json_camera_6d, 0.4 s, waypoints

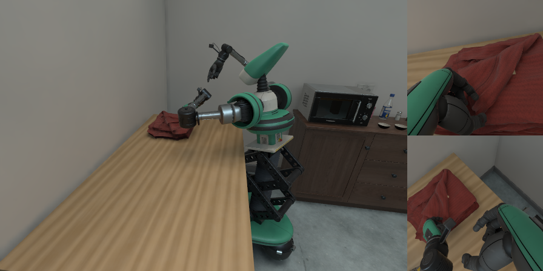R 45 -387 1481, -30 92 -27, -36 15 92, 27, tips 15 18 124, 15 76 125, 6 43 74, -10 40 66, -21 39 59. L -117 -130 1527, -13 71 69, 96 -7 26, 14, tips 15 -26 124, 15 -67 126, 6 -43 75, -10 -40 66, -21 -39 60. Base. Camera 1434, 4 -91 -42
{"right": {"position": [0.045, -0.387, 1.481], "rotation": [-0.886, -0.368, -0.284, -0.358, 0.151, 0.922], "gripper": 0.027, "thumb": [0.015, 0.018, 0.124], "index": [0.015, 0.076, 0.125], "middle": [0.006, 0.043, 0.074], "ring": [-0.010, 0.040, 0.066], "little": [-0.021, 0.039, 0.059]}, "left": {"position": [-0.117, -0.130, 1.527], "rotation": [-0.233, -0.698, 0.677, 0.963, -0.072, 0.258], "gripper": 0.014, "thumb": [0.015, -0.026, 0.124], "index": [0.015, -0.067, 0.126], "middle": [0.006, -0.043, 0.075], "ring": [-0.010, -0.040, 0.066], "little": [-0.021, -0.039, 0.060]}, "base": [0.000, 0.000, 0.000]}

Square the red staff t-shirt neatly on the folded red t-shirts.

{"right": {"position": [0.045, -0.387, 1.481], "rotation": [-0.886, -0.368, -0.284, -0.358, 0.151, 0.922], "gripper": 0.027, "thumb": [0.015, 0.018, 0.124], "index": [0.015, 0.077, 0.125], "middle": [0.006, 0.043, 0.074], "ring": [-0.010, 0.040, 0.065], "little": [-0.021, 0.039, 0.059]}, "left": {"position": [-0.122, -0.107, 1.541], "rotation": [-0.236, -0.692, 0.682, 0.963, -0.076, 0.257], "gripper": 0.014, "thumb": [0.015, -0.026, 0.124], "index": [0.015, -0.067, 0.125], "middle": [0.006, -0.043, 0.075], "ring": [-0.010, -0.040, 0.066], "little": [-0.021, -0.039, 0.060]}, "base": [0.000, 0.000, 0.000]}
